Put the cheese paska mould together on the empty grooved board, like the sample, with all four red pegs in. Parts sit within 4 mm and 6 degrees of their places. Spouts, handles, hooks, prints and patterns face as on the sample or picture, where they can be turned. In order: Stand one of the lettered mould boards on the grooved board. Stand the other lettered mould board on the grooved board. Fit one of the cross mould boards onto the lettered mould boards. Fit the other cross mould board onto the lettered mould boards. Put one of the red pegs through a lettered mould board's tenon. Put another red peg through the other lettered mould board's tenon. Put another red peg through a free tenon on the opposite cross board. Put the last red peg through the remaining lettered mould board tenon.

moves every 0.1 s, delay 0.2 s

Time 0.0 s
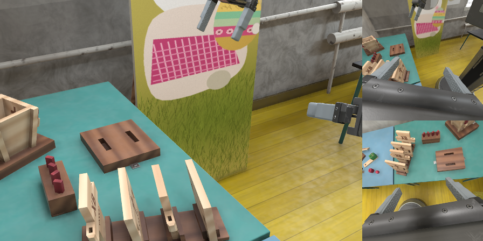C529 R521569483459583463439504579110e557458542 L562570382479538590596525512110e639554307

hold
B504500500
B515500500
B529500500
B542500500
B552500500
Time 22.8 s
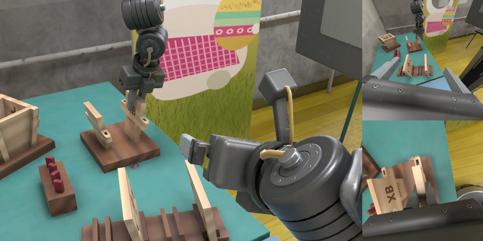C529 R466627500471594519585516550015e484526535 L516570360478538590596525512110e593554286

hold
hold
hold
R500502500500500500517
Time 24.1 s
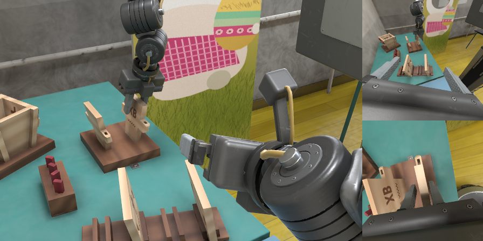C529 R466629500471594519585516550032e484527535 L516570360478538590596525512110e593554286

R504476502500500500506
R505466503
R505464502
R505471497501501500500
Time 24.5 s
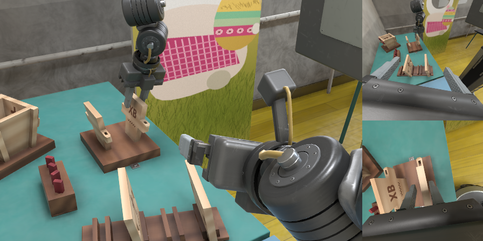C529 R467620501471594519585516550034e486523538 L516570360478538590596525512110e593554286

R506483489501502499500
R510493476501503497500e483482464
R515499464502504496500e476481446
R519500455502504496500e476481431
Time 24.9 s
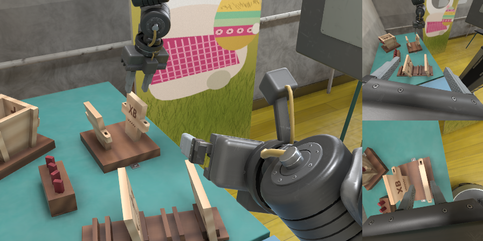C529 R471612496473594520587514548038e484516533 L516570360478538590596525512110e593553286

R523501451502505495500e480484427
R523500450502505495500e486490429
R523501450502505494500e491496435
R523502450501505494500e496500441
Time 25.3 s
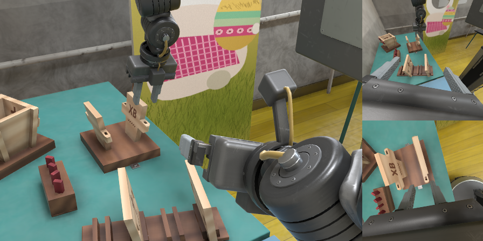C529 R479612476480595525590508542038e475510503 L516570360478538590596525512110e593553286

R523502450501506495500
R523501450502506495500e504497443
R522501450502505495500e509493442
R522500449502505495500e511496446
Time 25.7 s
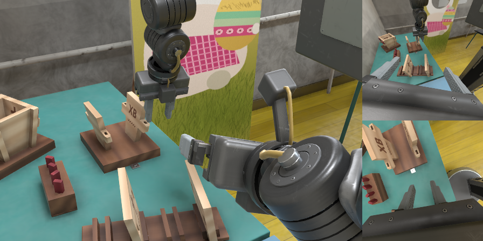C529 R489613456490595529594500535038e475510478 L516570360478538590596525512110e593554286

R523501450501505495500e512503452
R523501450501505495500
R522502450501505495500
R521503452501505495500
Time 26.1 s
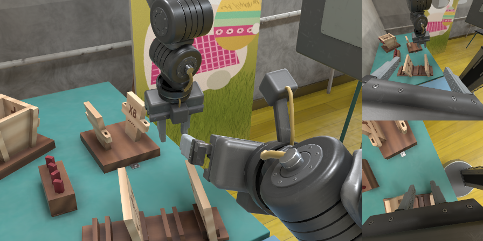C529 R497613437498595531595493529038e479509461 L516570360478538590596525512110e593553286

R520506456501505495500
R516509466501504496500
R511511477
R505507488500501499500
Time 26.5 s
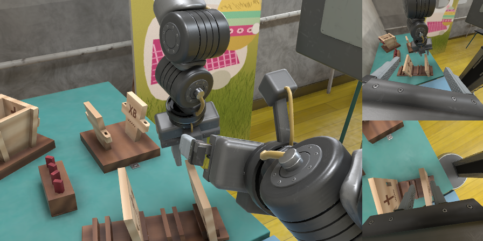C529 R506616416507594534597485521038e486516441 L516570360478538590596525512110e593553286

hold
hold
hold
hold
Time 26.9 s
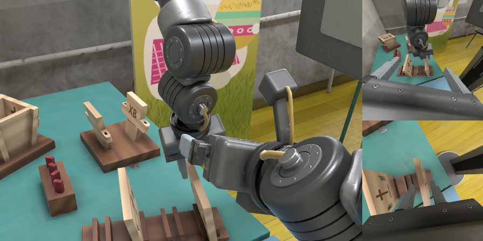C529 R508617413509594534597484520038e488518438 L516570360478538590596525512110e593553286

hold
R501509501e500503499
R503518501499500500500
R505525501
R505527501
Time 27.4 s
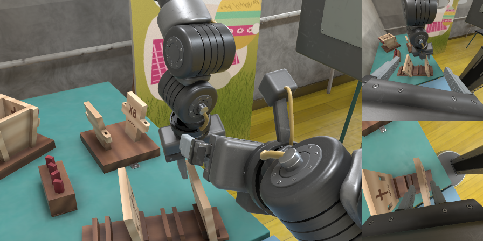C529 R508619413508594534597484520038e488518438 L516570360478538590596525512110e593554286

R504525501
R503519501
R502511501
hold
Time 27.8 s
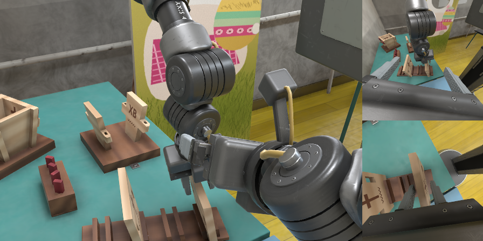C529 R509630414509594533597484520038e489528437 L516570360478538590596525512110e593554286

hold
R500500500500500500462
hold
hold
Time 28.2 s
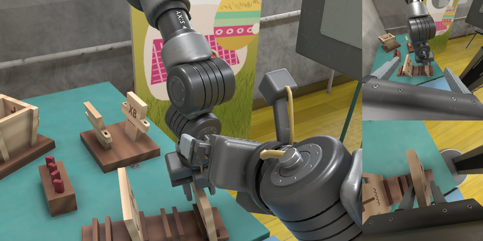C529 R510632414509594533597484520038e489529436 L516570360478538590596525512110e593554286

hold
hold
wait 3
R498488500
R495476500
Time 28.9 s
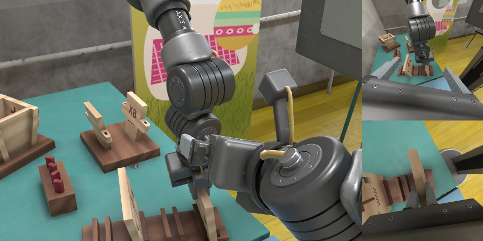C529 R510632414509594533597484520015e489529436 L516570360478538590596525512110e593554286

R493469500500498500500
R493471503500496501500e499472504
R492479507500492501500
R490488512500489500500
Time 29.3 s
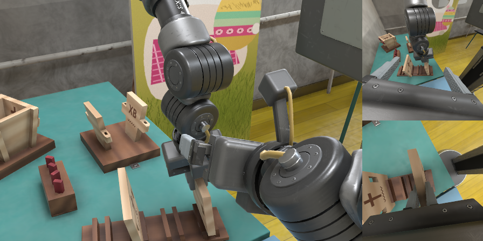C529 R508623414508594533596484522015e488520438 L516570360478538590596525512110e593553286

R488495517501485499500
R485497520501482500500
R485497520500481500500
R486497520500481500500
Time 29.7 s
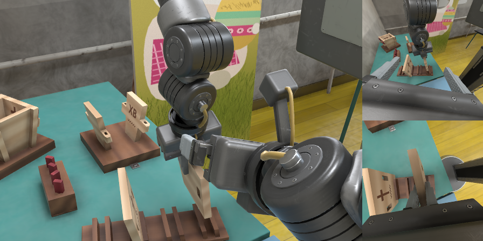C529 R503618419502594534591484539015e486515442 L516570360478538590596525512110e593553286

R486497520500481500500
R486497520501481500500
R486496520501481500500
R486496519500481500500
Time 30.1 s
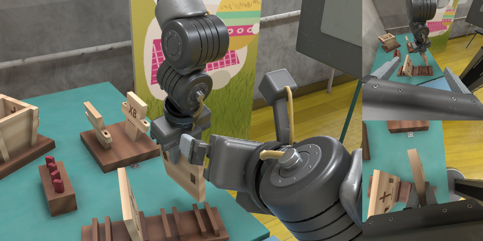C529 R498618427493594533579484560015e485512445 L516570360478538590596525512110e593553286

R486496520500481500500e496488515
R486495520500481500500
R486494520500481501500
R486493518500481501500
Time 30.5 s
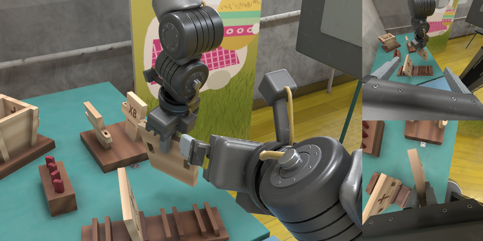C529 R491616436483594530556484581015e482507453 L516570360478538590596525512110e593554286

R486494519501481500500
R486494519501481500500e491497528
R486494519500481500500e490501534
R486494519500481500500e491500535
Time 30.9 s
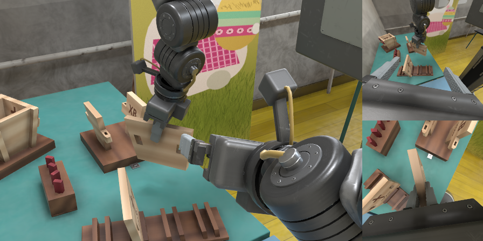C529 R485614444475594525532484593015e480504462 L516570360478538590596525512110e593553286

R487493519500481500500
R487493519500481500500
R487494519500481500500 L501500500
R487494519500481501500e496502545
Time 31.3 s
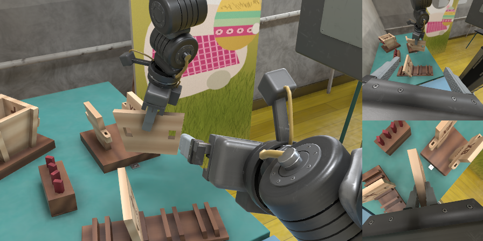C529 R480612451470594518508484598015e477504474 L516570360478538590596525512110e593553286

R487493519500481501500e498507549
R487494519500481500500
R487495517500482500500
R489498515500484500500e504511546
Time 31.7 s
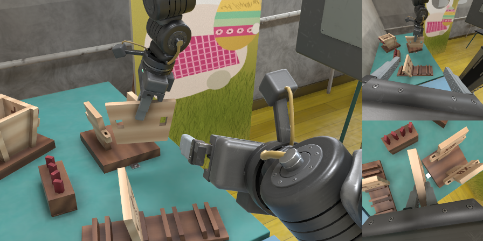C529 R474609459465594508478484596015e476505497 L516570360478538590596525512110e593554286

R492508511500488500500e502522537
R495520508500492500500e500529524
R496534506e499539517
R496540506e499540511
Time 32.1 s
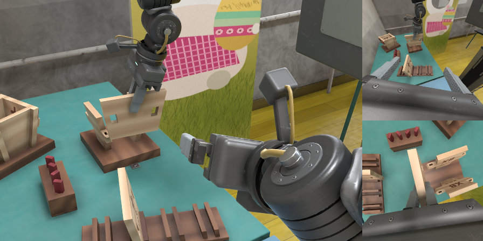C529 R470611465465594500459484590015e477513513 L516570360478538590596525512110e593553286

R495535509e501532512
R494522511500499501500e503523517
R497511508
hold
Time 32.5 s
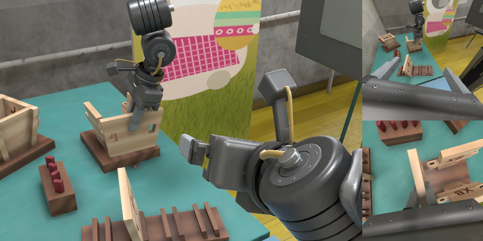C529 R467625468465594500457484589015e477527518 L516570360478538590596525512110e593553286

hold
hold
R500499500
hold
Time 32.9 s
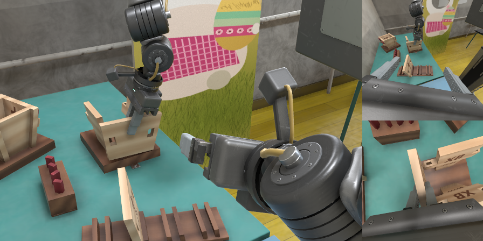C529 R467627470464593500456484588015e478528520 L516570360478538590596525512110e593553286

R499500502
R497502503500500499500
R496503504
R496502504
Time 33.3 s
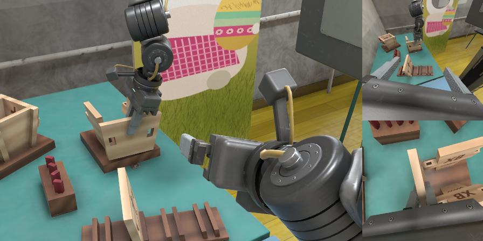C529 R466627470465593500456484588015e478528521 L516570360478538590596525512110e593553286

R498501505
R501500505
R501500506
R500500505500498500500
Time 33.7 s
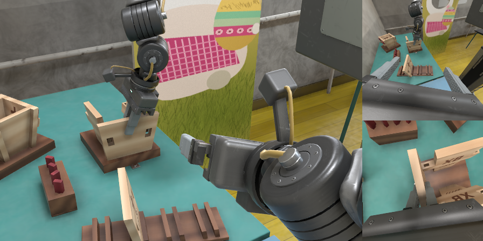C529 R465628472466594500456484588015e479529523 L516570360478538590596525512110e593553286

R498500505500496499500
R496500506500495499500
R493500509500496500500
R492500513
